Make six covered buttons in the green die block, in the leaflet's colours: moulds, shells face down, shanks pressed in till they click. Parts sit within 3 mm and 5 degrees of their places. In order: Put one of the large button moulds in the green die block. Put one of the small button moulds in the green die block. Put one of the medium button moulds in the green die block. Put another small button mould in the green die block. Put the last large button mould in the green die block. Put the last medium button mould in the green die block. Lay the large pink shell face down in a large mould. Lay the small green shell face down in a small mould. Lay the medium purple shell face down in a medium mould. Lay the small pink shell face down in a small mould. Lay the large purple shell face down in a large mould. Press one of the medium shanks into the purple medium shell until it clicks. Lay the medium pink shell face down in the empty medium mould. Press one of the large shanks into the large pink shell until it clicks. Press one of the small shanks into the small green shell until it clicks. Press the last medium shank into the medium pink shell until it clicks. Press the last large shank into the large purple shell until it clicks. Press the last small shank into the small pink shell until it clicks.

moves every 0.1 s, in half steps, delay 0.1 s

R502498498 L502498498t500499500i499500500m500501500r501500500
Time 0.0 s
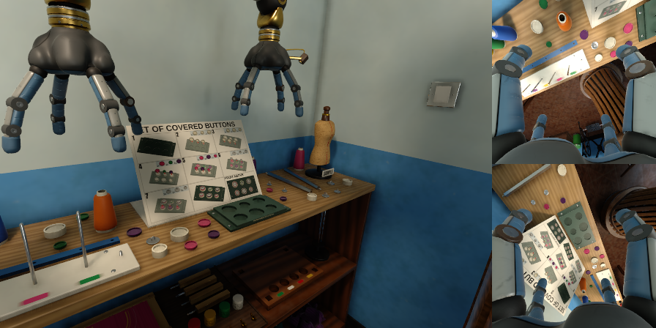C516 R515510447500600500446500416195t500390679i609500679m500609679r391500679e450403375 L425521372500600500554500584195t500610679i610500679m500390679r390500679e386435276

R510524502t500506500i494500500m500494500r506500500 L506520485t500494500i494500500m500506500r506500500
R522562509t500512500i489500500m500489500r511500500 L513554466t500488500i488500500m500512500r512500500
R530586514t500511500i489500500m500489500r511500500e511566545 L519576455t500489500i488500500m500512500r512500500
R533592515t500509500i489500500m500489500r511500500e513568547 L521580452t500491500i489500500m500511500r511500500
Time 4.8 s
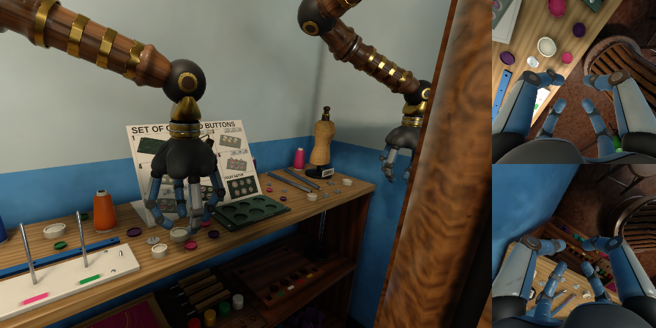C516 R637565464500600500412500453052t500464679i536500679m500536679r464500679e547445449 L471566376500600500588500547057t500539679i539500679m500462679r462500679e389452330

hold
hold
R502498500 L502496500
R502486498e498486498 L502486498e500486502
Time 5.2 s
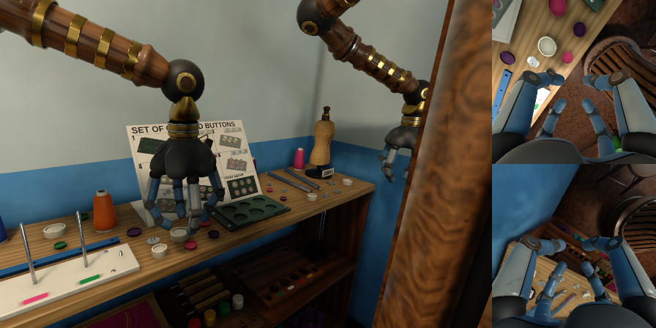C516 R637565465500600500412500453052t500464679i536500679m500536679r464500679e547445449 L471566376500600500588500547057t500539679i539500679m500462679r462500679e389452330

R500468498e500470500 L499470496e500470502
R499458496e498462500 L499458496e500460502
R501458496e498464498 L501458496e500460502
R502468498e500468498 L502468498e503466504
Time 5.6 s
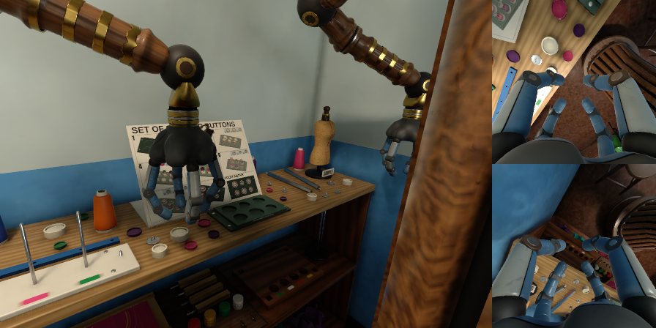C516 R636558464500600500412500453052t500464679i536500679m500536679r464500679e547440449 L471558376500600500588500547057t500539679i539500679m500462679r462500679e389446330

R500486500
hold
hold
hold
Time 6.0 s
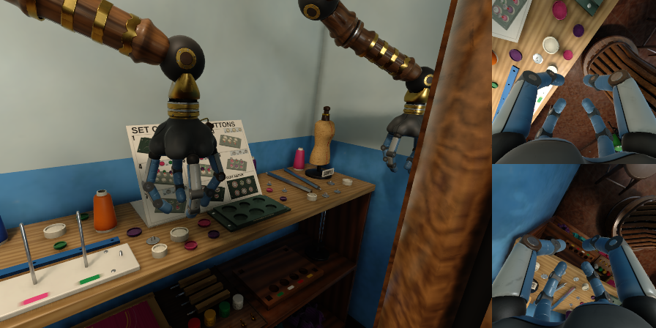C516 R636556465500600500412500453052t500464679i536500679m500536679r464500679e547436449 L471556376500600500588500547057t500539679i539500679m500462679r462500679e389442330

R501496496
L500500500500502500500
L492514515500512500500
L483532537500524500500
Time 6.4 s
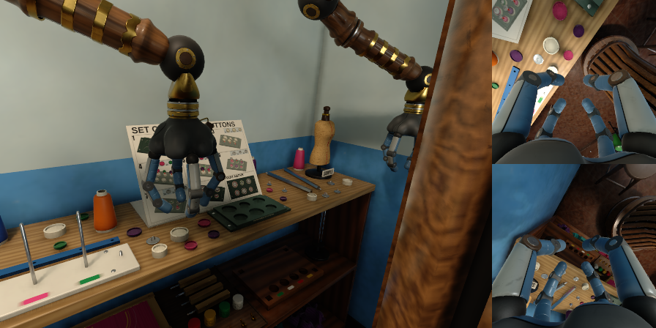C516 R636555464500600500412500453052t500464679i536500679m500536679r464500679e547435449 L471556377500600500589500545057t500539679i539500679m500462679r462500679e389442330

R500500500 L477538548500530500500
L475534552502532500500
L475528550502532500500
L475526550502532500500
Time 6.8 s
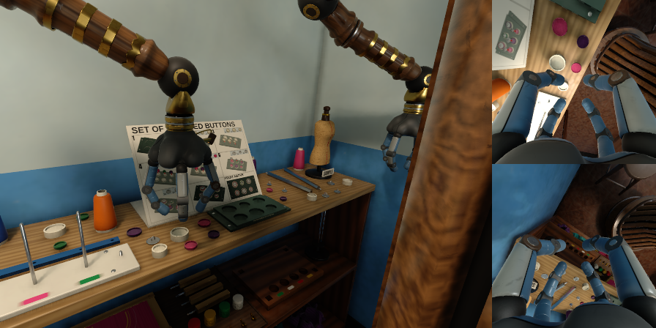C516 R636556465500600500412500453052t500464679i536500679m500536679r464500679e547435449 L466565388500600500597500524057t500539679i539500679m500462679r462500679e392439339

L475526550502530500500
L477524546500528500500
L486514528500518500500
L495504509
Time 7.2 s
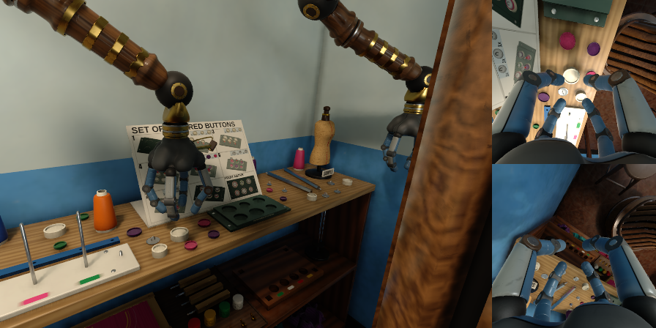C516 R636555465500600500412500453052t500464679i536500679m500536679r464500679e547435449 L461570399500600500600500501057t500539679i539500679m500462679r462500679e395436348

hold
hold
hold
hold
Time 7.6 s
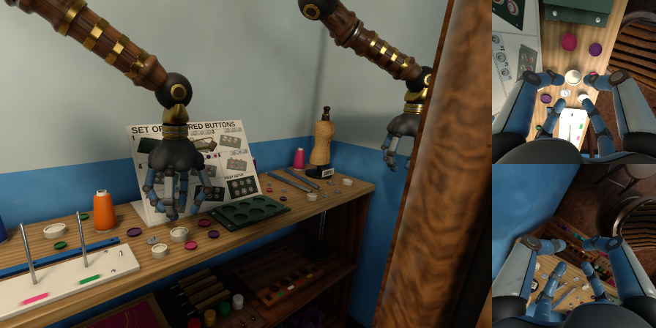C516 R636555465500600500412500453052t500464679i536500679m500536679r464500679e547435449 L461571399500600500600500501057t500539679i539500679m500462679r462500679e396436349

L500546500
L500586502e527570502
L502576500e522574487
L500544498e510558474
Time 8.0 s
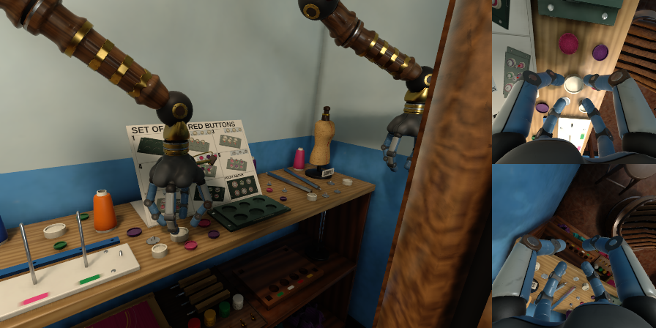C516 R637555465500600500412500453052t500464679i536500679m500536679r464500679e547435449 L461582400500600499600500501057t500539679i539500679m500462679r462500679e398444349

L499522496e505536481
L501512496e505518495
L502506498e504506501
Le504506501
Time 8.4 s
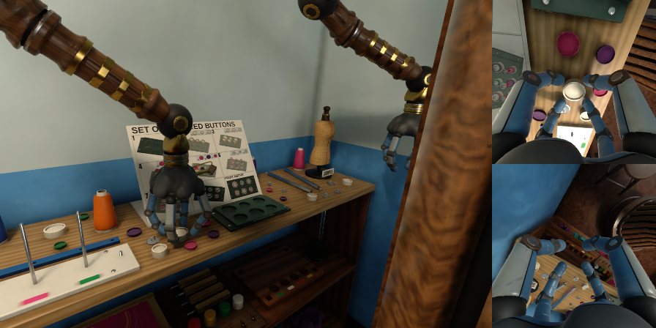C516 R636555464500600500412500453052t500464679i536500679m500536679r464500679e547435449 L461588400500600500600500501057t500539679i539500679m500462679r462500679e400452345

hold
hold
Lt500497500i498500500m500502500r502500500
Lt500495500i495500500m500505500r505500500
Lt500495500
